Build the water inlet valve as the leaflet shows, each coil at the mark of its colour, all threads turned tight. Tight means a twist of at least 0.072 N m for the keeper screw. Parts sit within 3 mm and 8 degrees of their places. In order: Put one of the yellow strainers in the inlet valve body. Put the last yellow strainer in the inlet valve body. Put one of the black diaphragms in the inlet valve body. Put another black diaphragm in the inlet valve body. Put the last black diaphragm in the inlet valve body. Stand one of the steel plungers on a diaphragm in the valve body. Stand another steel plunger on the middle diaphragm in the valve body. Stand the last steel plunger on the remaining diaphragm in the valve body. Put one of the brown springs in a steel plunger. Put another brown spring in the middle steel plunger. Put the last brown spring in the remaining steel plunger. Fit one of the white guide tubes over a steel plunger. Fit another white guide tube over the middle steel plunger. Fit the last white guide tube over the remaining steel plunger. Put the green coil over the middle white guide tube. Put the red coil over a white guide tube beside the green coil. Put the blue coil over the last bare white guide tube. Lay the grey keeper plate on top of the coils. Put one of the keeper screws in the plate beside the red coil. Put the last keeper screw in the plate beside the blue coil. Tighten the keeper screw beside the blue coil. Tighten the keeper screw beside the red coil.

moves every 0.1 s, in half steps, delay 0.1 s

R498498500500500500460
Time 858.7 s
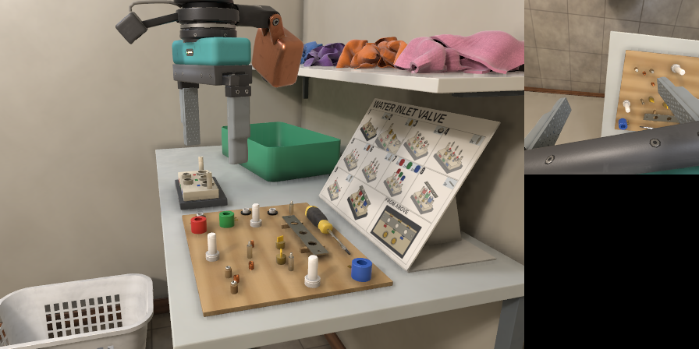C517 R485531373500600500444500583110

R502508512500500500460
R509522529500500500460
R520546555500498500460
R531566578500498500460
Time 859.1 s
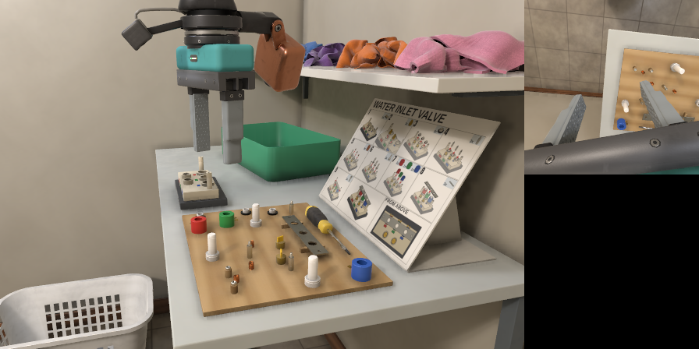C517 R486533376500600500444500583060

R536582597500496500465
R540588605
R540590607502496498500
R540590607502496498500
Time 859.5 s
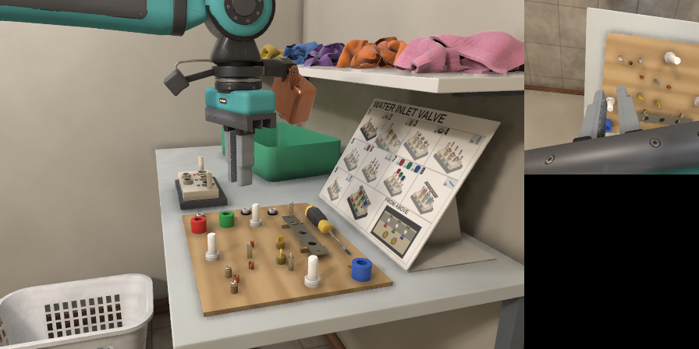C517 R493548393499600499443500582015

R540590607502494500500
R542590608502494500500
R542590606
R542588604502496498500
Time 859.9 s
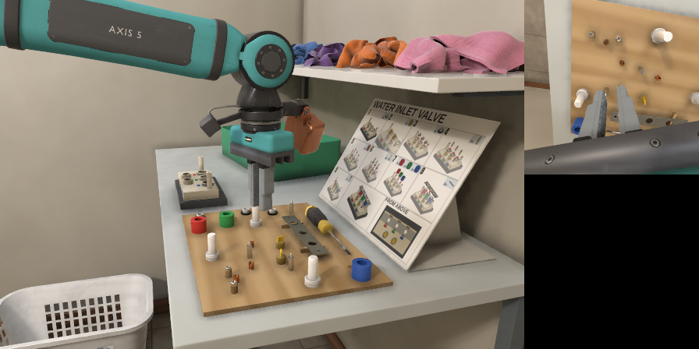C517 R501565412500600500440500580015

R536580595
R532570584500496500500
R524552565
R519536545
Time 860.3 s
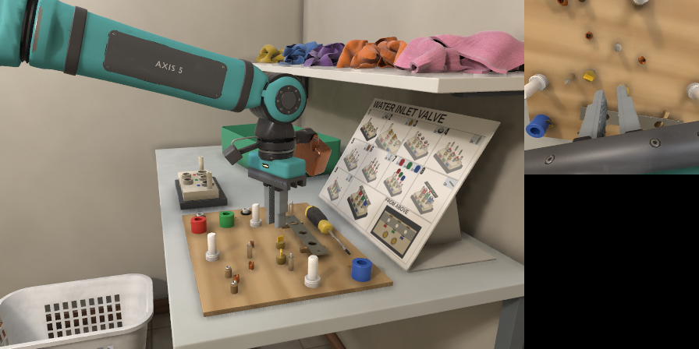C517 R507579429500600499438500579015

R511520526
hold
R499502504
hold
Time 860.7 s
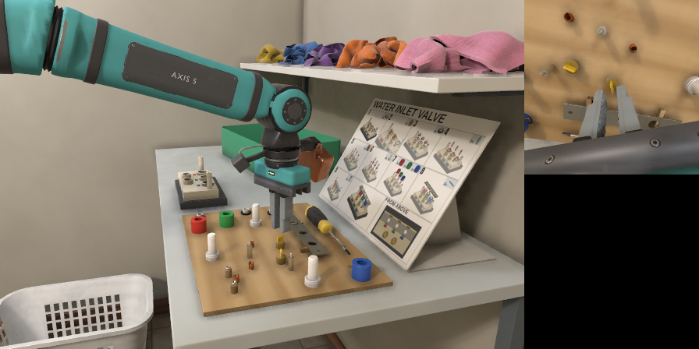C517 R509584434500600500438500578015

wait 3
R498496498
R498494498
hold
hold
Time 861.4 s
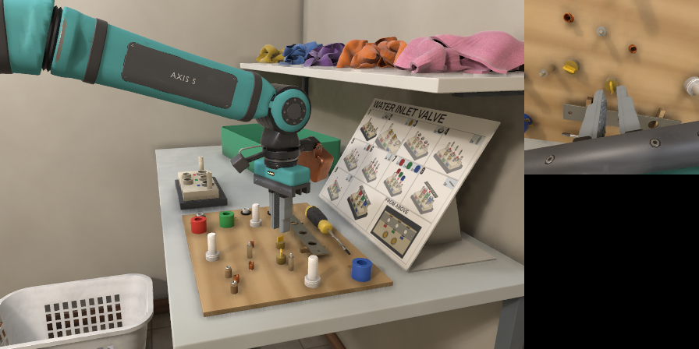C517 R509583434500600500438500578015

hold
R498512500500506500500
R498524500500510500500
R498532500
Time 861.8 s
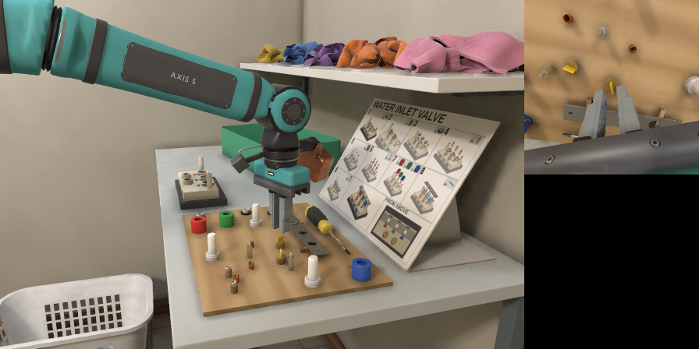C517 R509584434500600500439500580015

R498526500
R498514498
hold
hold
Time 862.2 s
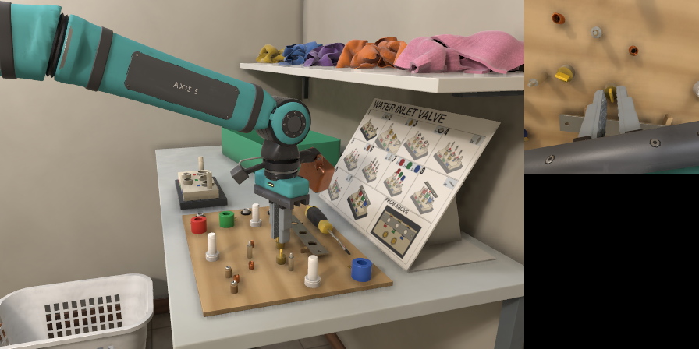C517 R509589434500600500441500581015

hold
R498498500500500498485
hold
hold
hold
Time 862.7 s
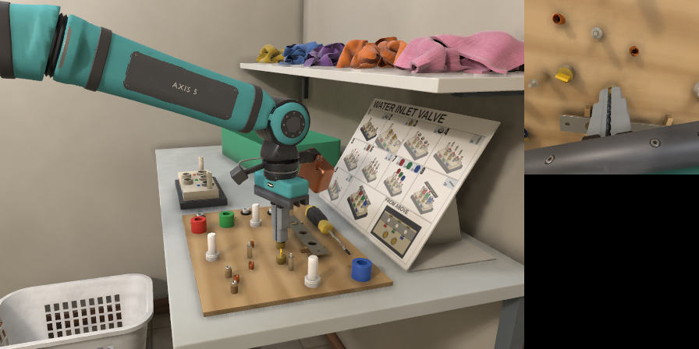C517 R509589434500600500441501581002

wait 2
R500492500
R498482500
R492452510500494500500
R480424526500486500500
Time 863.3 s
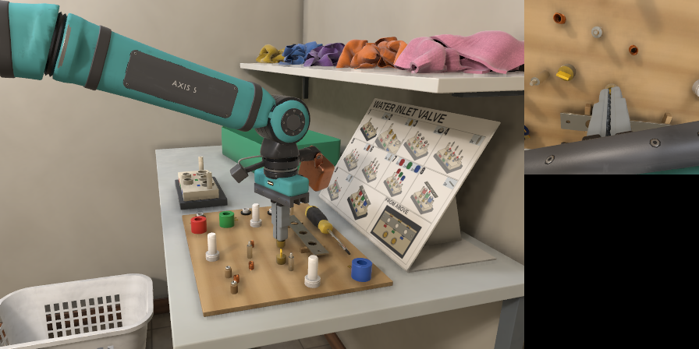C517 R509588434500600500441501581002

R461406556500474500500
R443406586500466500500
R427422611500458500500
R419438623500454502500
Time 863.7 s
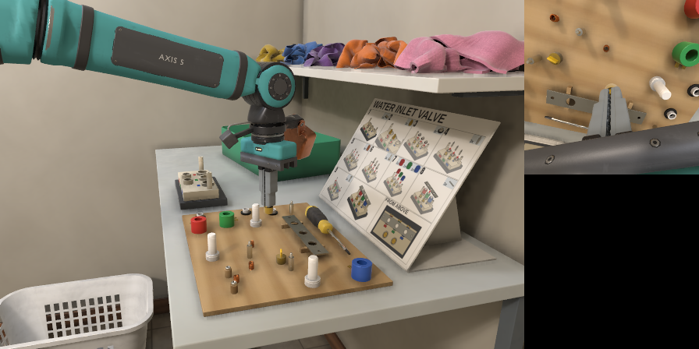C517 R502572445501600499429501570002

R414454628500450502500
R414466630502448502500
R412474632502446502500
R413480634502444502500
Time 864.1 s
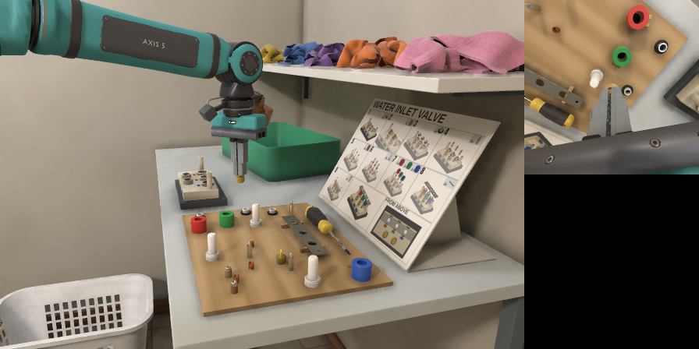C517 R486564468501600499410501544002

R411482634500444502500
R411484634500444500500
R411488634500446500500
R413494634502450502500
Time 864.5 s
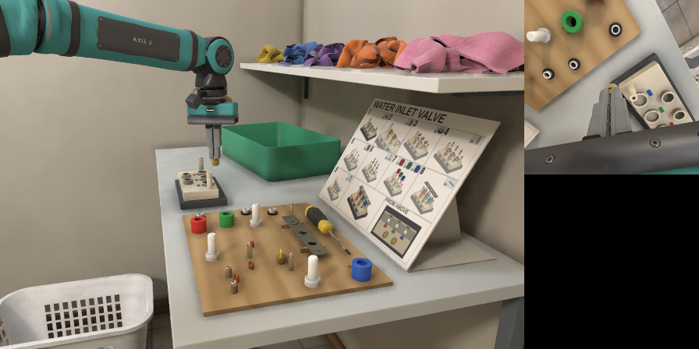C517 R470561492501600499401501511002

R412502632502454502500
R416512627502460502500
R425528611500468502500
R441540588500476502500
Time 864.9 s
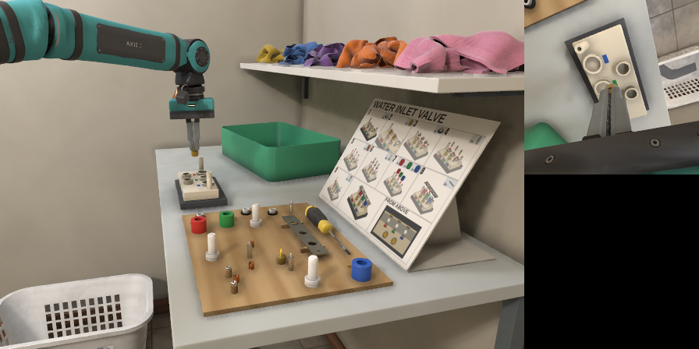C517 R454562515501600500401501483002

R463546556
R483542528502494500500
R495526507502498500500
hold
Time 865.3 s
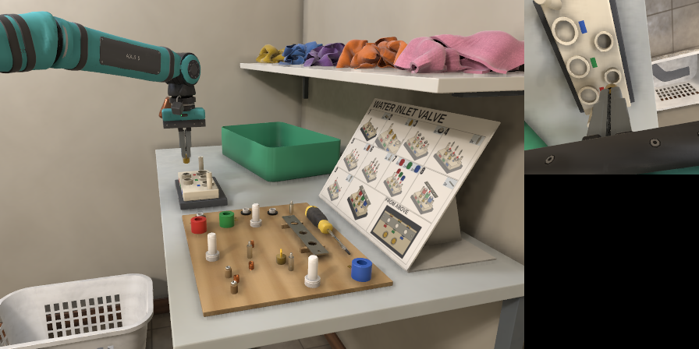C517 R448570525500600500403500475002

hold
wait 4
R501498496
hold
hold
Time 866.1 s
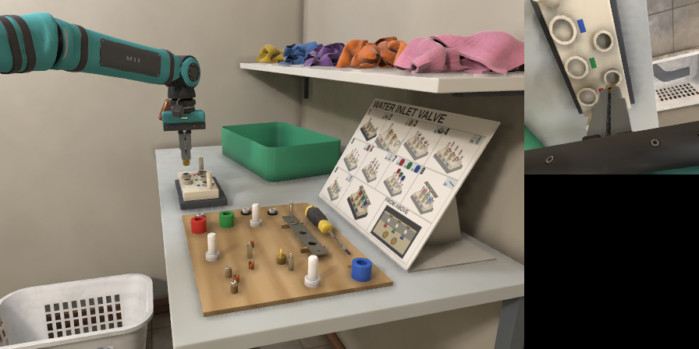C517 R448571525500600500403500474002

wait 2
R499500496
R499504496
R497508494
R497510494
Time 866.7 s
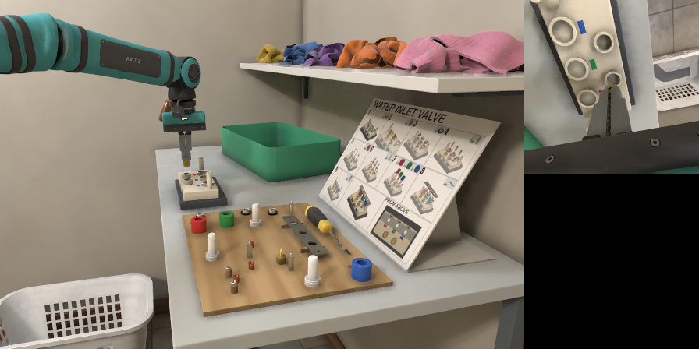C517 R448572525500600500403500474002

R497510494
R499508494
R499508494
R499508494
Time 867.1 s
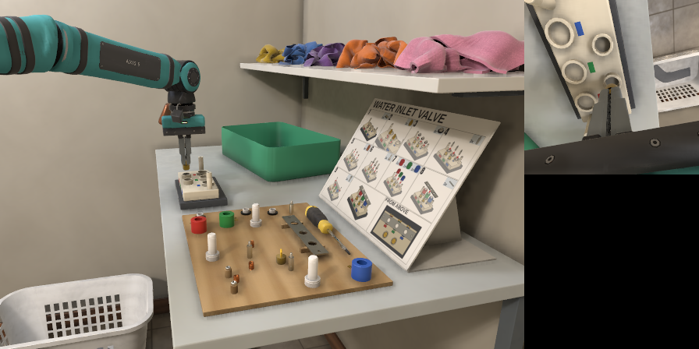C517 R448574524500600500403500474002

R499510494
R499510496
hold
R500502498
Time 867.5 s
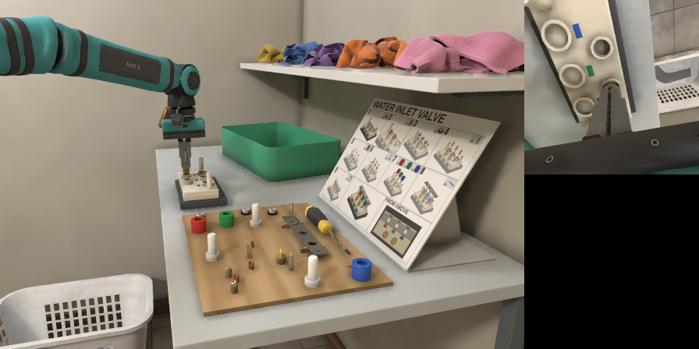C517 R448576524500600500403500474002

R500500498
R500502498
R499504496
R499506496
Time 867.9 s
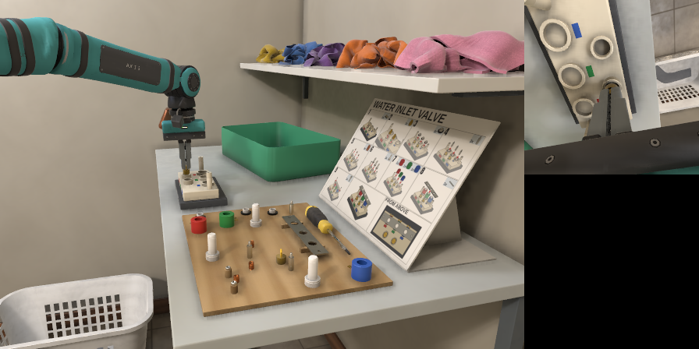C517 R448577524500600500403500474002

R499506496
R500506498
R500506498
R500506498
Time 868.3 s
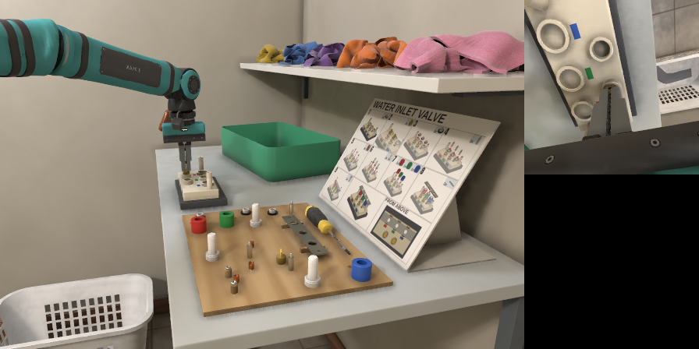C517 R448579524500600500403500474002

R500504498
hold
hold
R500498498500500500513
hold
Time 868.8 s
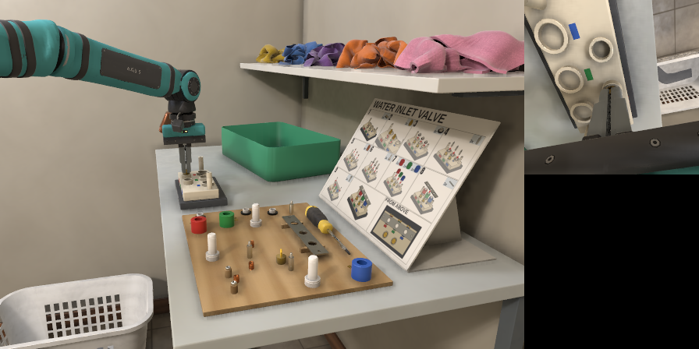C517 R448580524500600500403500474002

hold
hold
hold
R500486498
R501474494
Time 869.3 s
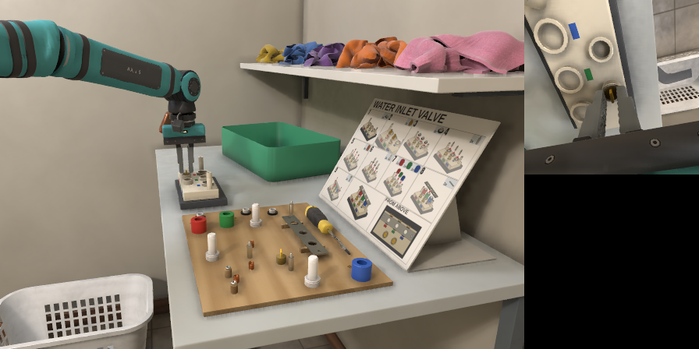C517 R448580524500600500403500474015

R509452480
R519440460500502500500
R539440426500506500500
R556454396500508500500
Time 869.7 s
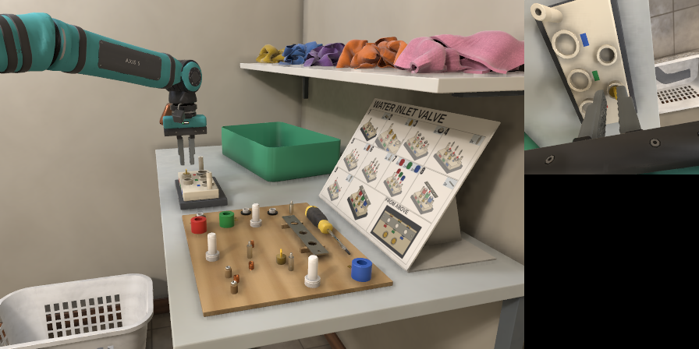C517 R450572520500600500403500475015

R567474376500508500500
R571488369500508500500
R571500369500510500500
R573508369500512500500
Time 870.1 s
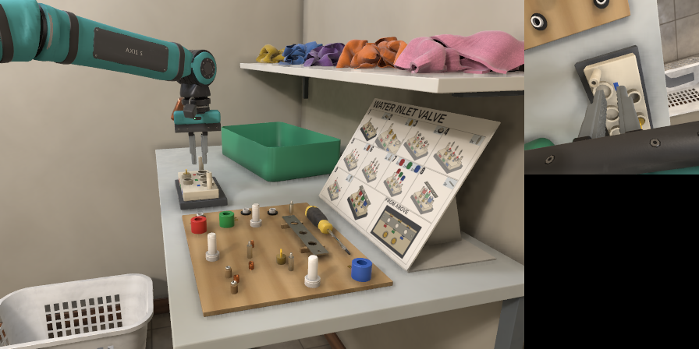C517 R462568499500600500402500480015

R571512369500512500500
R573514369500512498500
R573514367500510498500
R571514367498512498500
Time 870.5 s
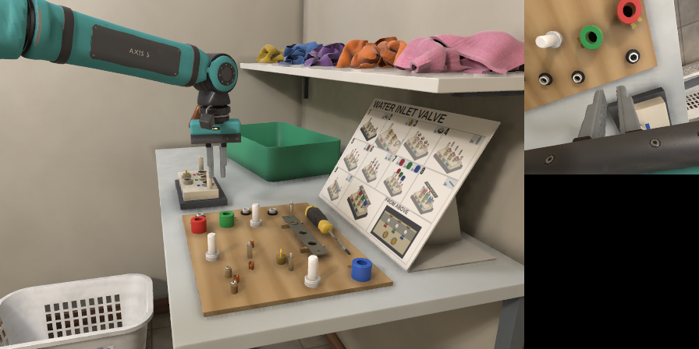C517 R476570475500600501401500487015

R571516369498512500500
R571516369500512500500
R573518369500510498500
R571520369500508498500
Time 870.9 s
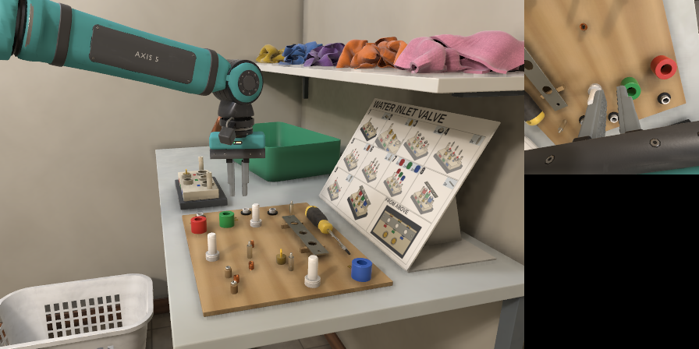C517 R489573452500600501400500495015

R572522373498508498500
R569524377498508500500
R561524391498506500500
R548524408498504498500
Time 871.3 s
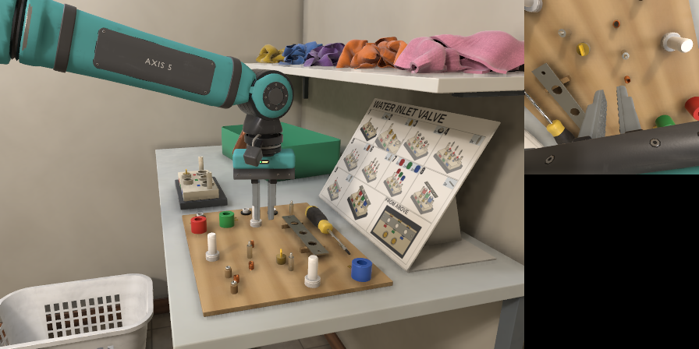C517 R503578430500600501400500500015

R533524437
R519524462
R509518484
R501508496500500500500
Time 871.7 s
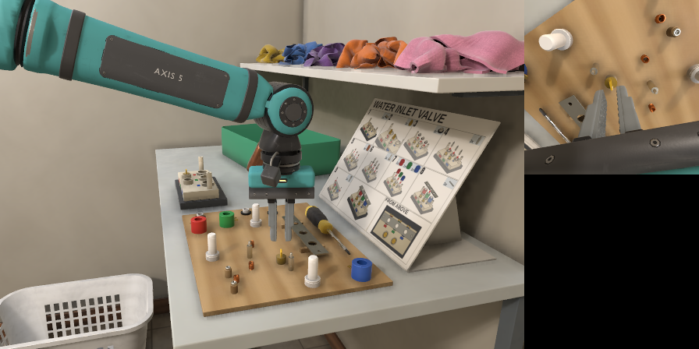C517 R509582419500600500400500501015

hold
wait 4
R496498501
hold
hold
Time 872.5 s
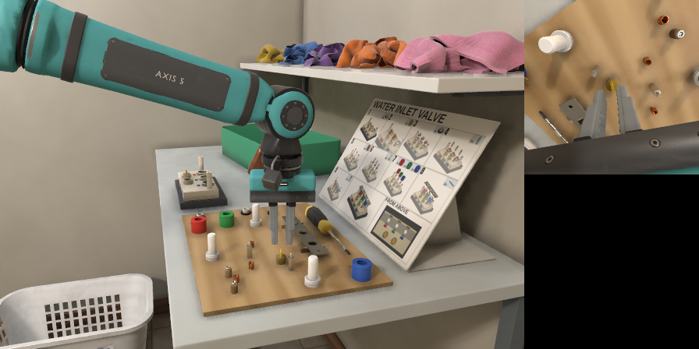C517 R509583419500600500400500501015

hold
R498512500500502500500
R498524502500504500500
R498532502
R498528500
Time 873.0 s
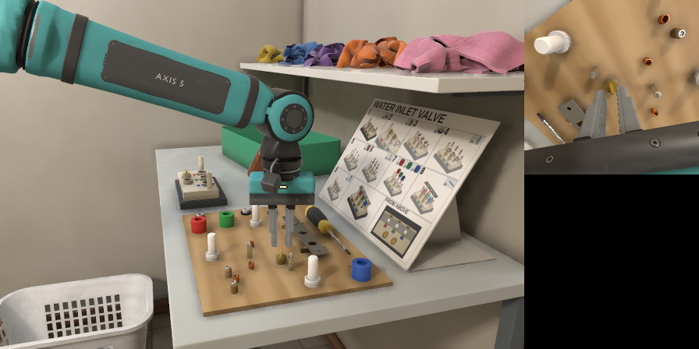C517 R509585419500600500400500502015

hold
hold
R498498500
hold
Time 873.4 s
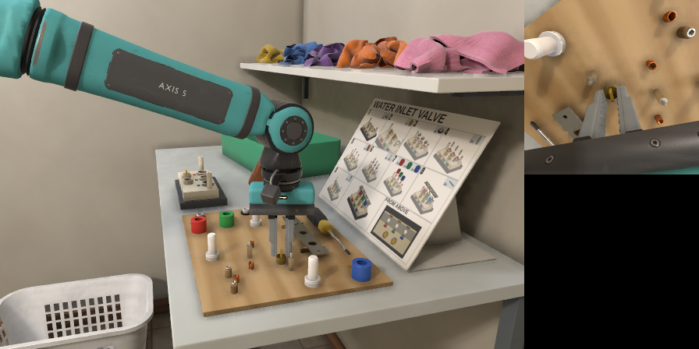C517 R509589419500600500400500503015

hold
R498498500500500500485
hold
hold
hold
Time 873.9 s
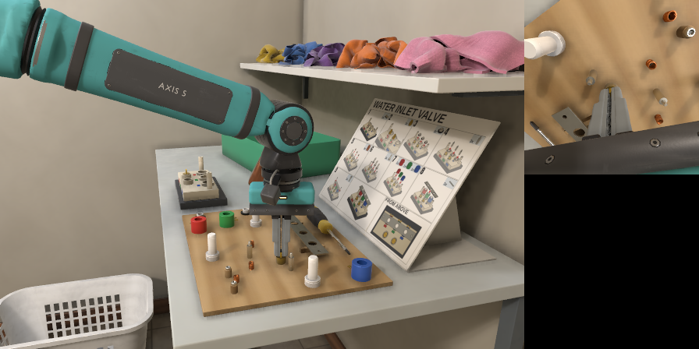C517 R509589419500600500400500503002

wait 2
R498492500
R498484500
R492456510500498500500
R484428523500496500500
R463414556500494498500
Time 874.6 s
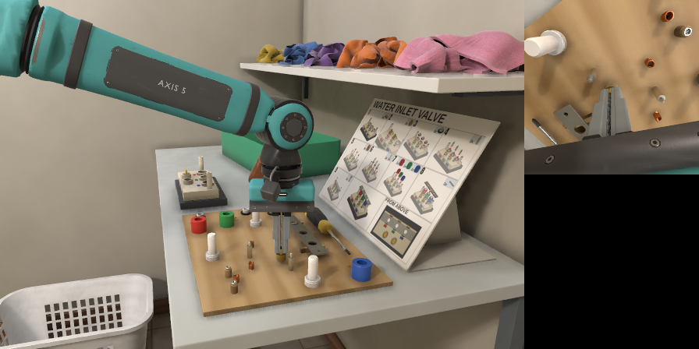C517 R509587419500600500400500502002

R445418585500492500500
R429436613500490500500
R423454624500488500500
R420472631500488500500
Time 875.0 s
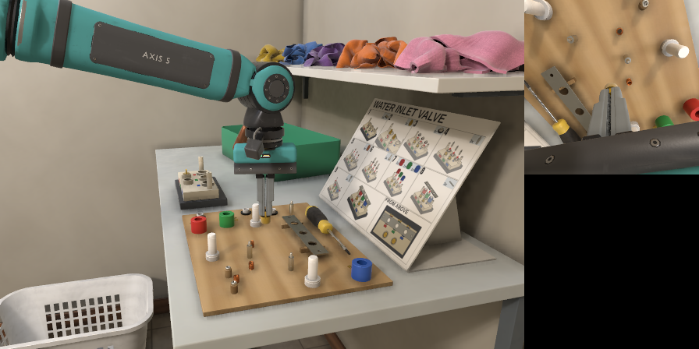C517 R500573433500600500400500498002

R420484631502488500500
R418492631502488502500
R418498631502486502500
R419500633500486502500
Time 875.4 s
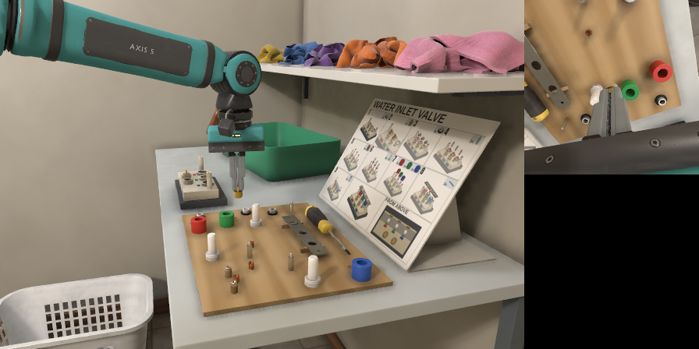C517 R486569456501600500400501490002

R419502633500486500500
R419504633502488500500
R418506631502488502500
R420508629502490502500
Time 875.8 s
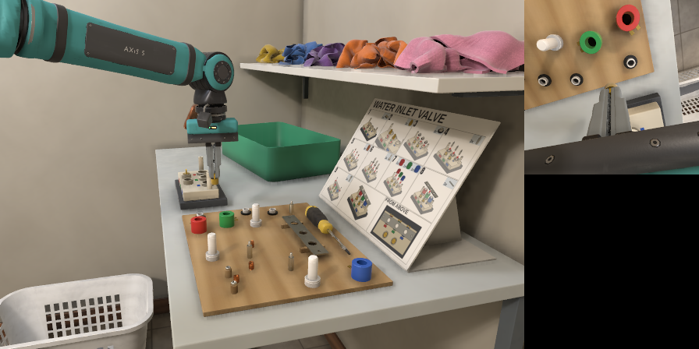C517 R471569480501600499402501482002

R423510624500490502500
R431512612502492500500
R442514594502494500500
R459520564
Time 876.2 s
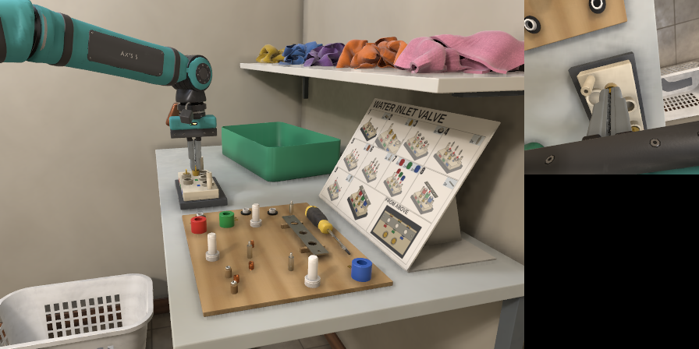C517 R457571502501600499403500476002

R474522537
R489516516
R497506505
hold
